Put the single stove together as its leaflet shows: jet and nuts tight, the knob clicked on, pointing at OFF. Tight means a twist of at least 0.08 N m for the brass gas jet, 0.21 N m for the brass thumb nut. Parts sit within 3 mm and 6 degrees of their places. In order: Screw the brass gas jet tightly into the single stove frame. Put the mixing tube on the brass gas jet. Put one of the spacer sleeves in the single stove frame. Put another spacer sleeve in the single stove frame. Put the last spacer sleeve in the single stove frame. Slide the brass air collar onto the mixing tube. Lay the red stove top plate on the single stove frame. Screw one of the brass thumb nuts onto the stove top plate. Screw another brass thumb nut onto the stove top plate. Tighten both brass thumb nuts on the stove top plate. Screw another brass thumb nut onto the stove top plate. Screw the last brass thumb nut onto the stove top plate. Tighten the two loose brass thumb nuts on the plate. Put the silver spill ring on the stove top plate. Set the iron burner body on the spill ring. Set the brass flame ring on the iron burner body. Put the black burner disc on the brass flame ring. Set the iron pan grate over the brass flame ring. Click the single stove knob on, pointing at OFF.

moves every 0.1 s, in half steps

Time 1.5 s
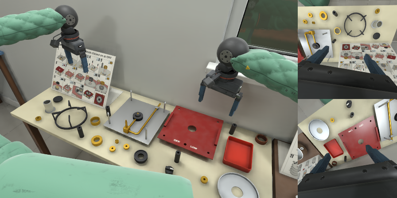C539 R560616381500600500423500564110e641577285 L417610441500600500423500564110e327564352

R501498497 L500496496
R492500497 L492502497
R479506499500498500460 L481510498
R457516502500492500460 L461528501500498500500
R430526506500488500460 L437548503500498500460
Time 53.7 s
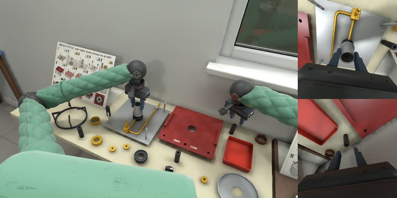C539 R603659407528594520442499581040e646589284 L485660428500600500411500546040e366642411

L499504498
hold
hold
hold
L501500497
L501504497
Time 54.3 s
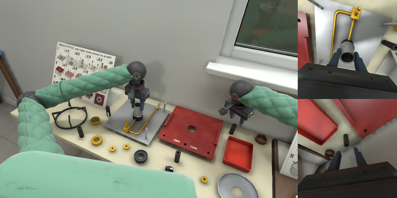C539 R603659407528594520442499581040e646589284 L485661428500600500411500546040e365641410

L501506497
L498508496
L498508496
L501506497
L501506497
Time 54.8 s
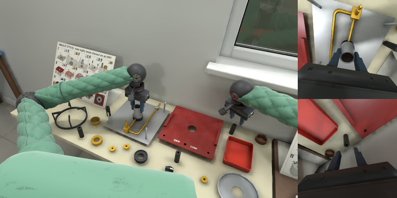C539 R603658407528594520442499581040e646589284 L484664428500600500411500546040e364641410

L501496497
hold
hold
hold
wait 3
L501498497500498500518
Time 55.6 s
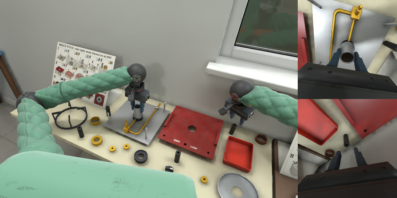C539 R603659407528594520442499581040e646589284 L485664428500600500411500546040e364641410

hold
L499498498
hold
R501498497502500499500 L499494498
R502506499506500493500 L501482497
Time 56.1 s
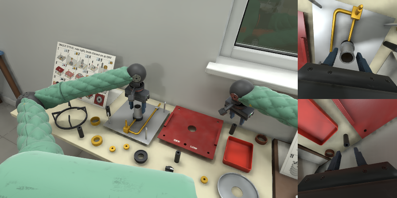C539 R603659407528594521442499581040e646589284 L484664428500600500411500546058e364641410

R503516501510500484500 L498464496
R503530501512500483500 L488436499
R502538499511500486500 L471418505
R502540499 L436426510
R501536497 L402450517500500500483
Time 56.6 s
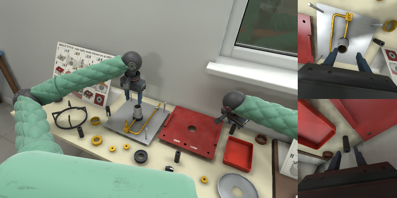C539 R603668408538588528442499581040e646591286 L477649429500600500411500546058e360635408

R498522496 L384476521
R498512496500500500477 L381494520
R501506497 L394516519
L410534516
R502500499 L442544512
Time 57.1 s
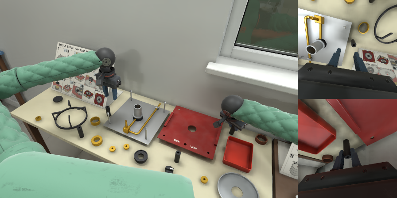C539 R604671407538588528442500581021e646594286 L449651435500600500411500546041e334609385

L466546507
L486540502
L495524498
L500508496
hold
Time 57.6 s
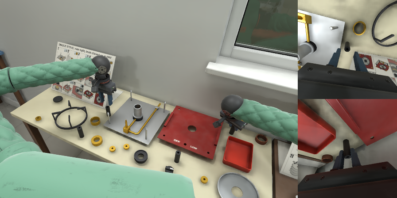C539 R603671408539588528442500581020e646594286 L444659436500600500411500546041e331604380

hold
hold
R497486499
R494470501
R473450508502498499500
R445438519502494499500
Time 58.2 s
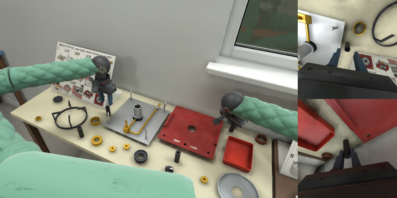C539 R601666409538588529441499581020e645591287 L444659436500600500411500546041e330604380

R417440530500486500500
R399450539500480500500e452474562 L499498498
R392460542500480500500e446480569
R392466542500482500500
R389470541500482500500
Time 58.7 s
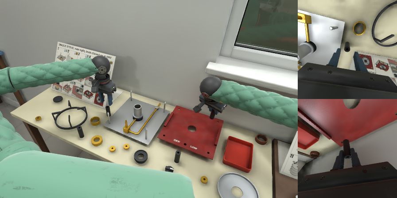C539 R578655418534588533431500572020e633584302 L444660436500600500411500546041e331604380

R389468541500480500500
R387466542501480502500
R387468542503482501500
R391468540502482499500
R391468540500480500500
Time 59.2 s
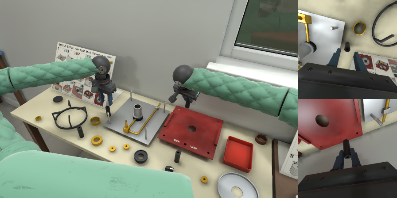C539 R545647430528588539418500558020e616581318 L444660436500600500411500546041e331604380

R401472538500482500500
R413478532503482501500
R428484525503486501500
R449490517500492500500
R465498510
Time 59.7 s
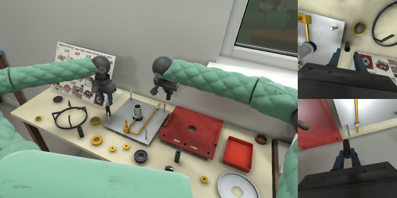C539 R524642439522588542411500546020e602580328 L444660436500600500411500546041e331604380

R482504504
R494502501
hold
hold
R500498496
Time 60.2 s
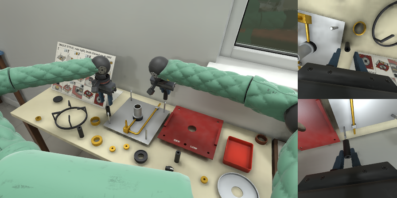C539 R520643440522588542411500546020e600581330 L444660436500600500411500546041e331604380

hold
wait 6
R499498498
R499502498
R501506497
R501508497
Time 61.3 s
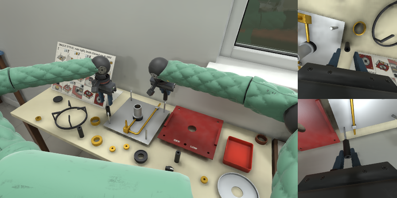C539 R520645440522588542411500546020e600581330 L444660436500600500411500546041e331604380

R501508497
R498508496
R498508496
R500508496
R501508497
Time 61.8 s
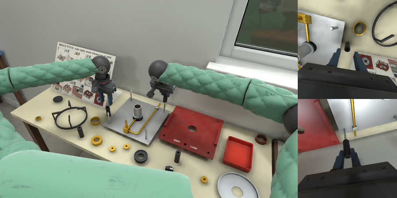C539 R520648440522588542411500546020e600583330 L444660436500600500411500546041e331604380

R501508497
R499504498
hold
R501498497
hold
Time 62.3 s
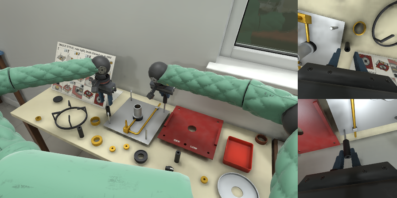C539 R520649440522588542411500546020e600584331 L444660436500600500411500546041e331604380

hold
R501508497
R499524498
R499538498
R499542498
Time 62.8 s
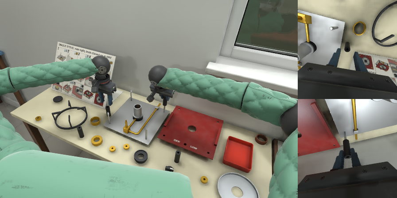C539 R520655440522588542411500546020e600586332 L444660436500600500411500546041e331604380

R498546496
R499544498
R501534497
R501522497
R501516497
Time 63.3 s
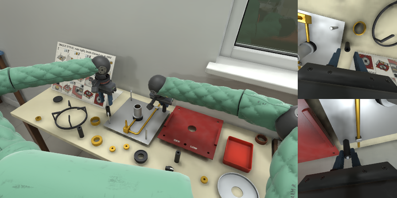C539 R520665440522588542411500546020e600592333 L444660436500600500411500546041e331604380

R501508497503500501520
hold
R499498498500500500500
hold
hold
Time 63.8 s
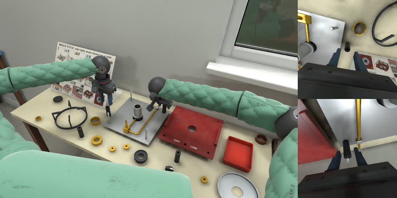C539 R520667440522588543411500546040e600593333 L444660436500600500411500546041e331604380

hold
R503482496 L501504497e507516510
R502464495 L501516497501500502500e505520511
R502442481 L499532498
R504430461498500501500 L500542500
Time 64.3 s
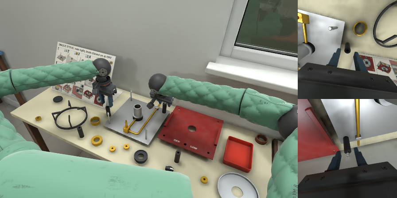C539 R520661439522588543411500546040e601589332 L444664436500600500411500546041e331605380

R508440423489500505500 L501542497
R514464392481500511500 L501534497
R515484376477500513500 L501522497
R514496370475500512500 L499512498500500500477
R513500368476500511500e554506455 L499504498
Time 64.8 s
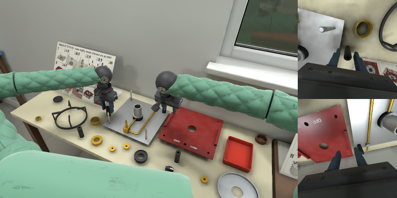C539 R524652412514595529411499546040e616585320 L444673436500600500411500546041e331606381

R513500372476500511500e553506453
R513500372477500513500
R512504375477500513500
R512508384475500512500
R510512398476500511500
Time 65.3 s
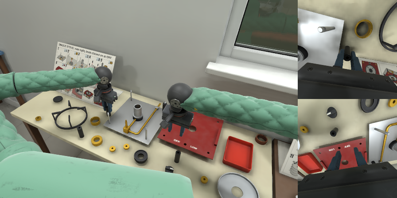C539 R527653379504599509411499546040e631587306 L444673436500600500411500546020e331606381

R507520420484500508500
R504526443491500504500
R503524468495500503500
R502518486
hold
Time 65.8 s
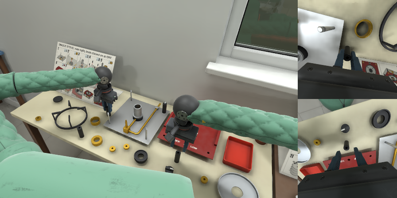C539 R529659367500600501411499546040e636592301 L444673436500600500411500546020e331606381

hold
hold
L499484498
L503468501
L513446509
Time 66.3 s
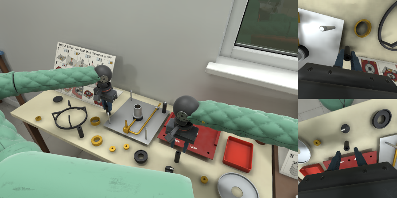C539 R529660367500600501411499546040e636593301 L444670436500600500411500546020e331606381

L525430521
L545424539
L560428552
L570438560
L574448563
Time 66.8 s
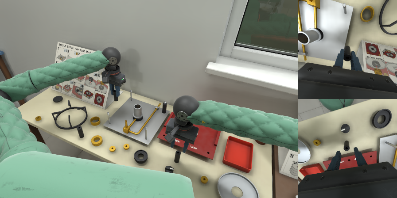C539 R529660367500600501411499546040e636593301 L457652448500600500411500546020e345623396

L570456560
L560464552e594554564
R497496495500500500500 L550472541e573526548
L538482529e554506534
Re496502506 L525492519e535500523
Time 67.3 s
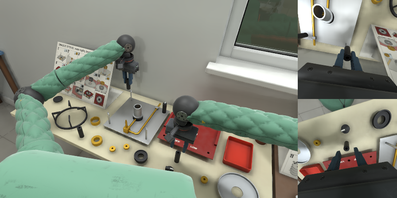C539 R529660367500600501411499546040e636592301 L471645461500600500411500546020e365634412

R501498497 L514500511e519500511
hold
L502498499
hold
hold
hold
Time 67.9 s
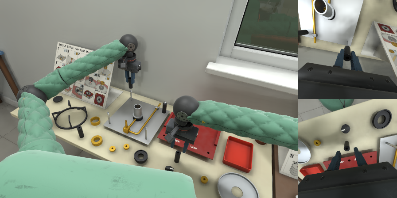C539 R529660366500600501411499546040e636592301 L473645463500600500411500546020e367634413

hold
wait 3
L500500496
L500504496
L498508496
L498508496
